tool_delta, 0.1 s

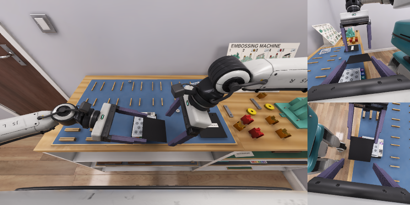R 66 371 183, -34 94 1, 0 -1 100, 114. L -41 375 185, 93 36 0, 1 -2 -100, 99. Base. Head 0 50. Camera 1355, 0 77 64, 100 0 0

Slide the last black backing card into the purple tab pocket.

L501501503499502502494 B500500500 E501500
